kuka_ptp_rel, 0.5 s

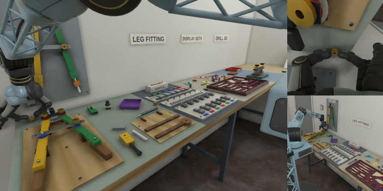R joints -55 77 -52 54 51 50 -78, 890 512 21, 34 2 -94, -4 100 0, 17, tips 0 -22 158, 30 116 164, 0 18 159, -30 118 163. Torso joints 489. Camera 140 532 297, 71 -63 -33, -67 -74 -4

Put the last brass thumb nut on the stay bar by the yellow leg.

PTP_REL {A1 -1.72, A2 -11.35, A3 5.92, A4 11.84, A5 -1.71, A6 -3.67, A7 -20.88}
GRIP(1.3)
SET_thumb({thumb_x 0.0, thumb_y 2.6, thumb_z -0.5})
SET_index({index_x 0.0, index_y -12.3, index_z 7.9})
SET_middle({middle_x 0.0, middle_y -4.3, middle_z -1.0})
SET_ring({ring_x 0.0, ring_y -13.1, ring_z 8.3})
